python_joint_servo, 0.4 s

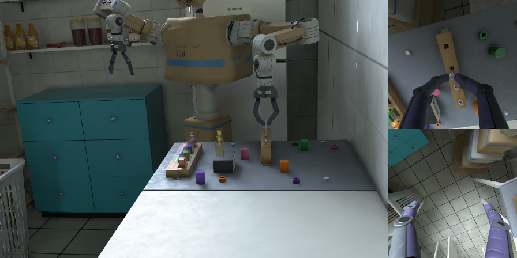R joints 132 42 -105 125 -83 33 82, 308 -268 307, 0 0 -100, 0 100 0, 126, tips 0 -74 146, 0 74 147. L joints 117 87 -125 122 -82 -3 52, 244 479 123, 1 0 -100, -31 95 0, 7, tips 0 11 145, 0 -13 146. Torso joints 562. Base. Camera 1704 1317 581, -74 -61 -27, -62 78 -7
right.servo_j([2.310, 0.727, -1.833, 2.190, -1.451, 0.573, 1.428])
right.gripper.move(0.126)
right.move_thumb(0.000, -0.074, 0.146)
right.move_index(0.000, 0.074, 0.147)
left.servo_j([2.047, 1.515, -2.180, 2.123, -1.428, -0.058, 0.915])
left.gripper.move(0.007)
left.move_thumb(0.000, 0.011, 0.145)
left.move_index(0.000, -0.013, 0.146)
torso.move(0.562)
base.move(0.000, 0.000, 0.000)

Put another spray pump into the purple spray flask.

right.servo_j([2.300, 0.729, -1.831, 2.192, -1.450, 0.564, 1.430])
left.servo_j([2.379, 1.431, -2.439, 2.155, -1.450, 0.039, 1.000])
left.gripper.move(0.000)
left.move_thumb(0.000, 0.009, 0.144)
left.move_index(0.000, -0.010, 0.145)
torso.move(0.564)
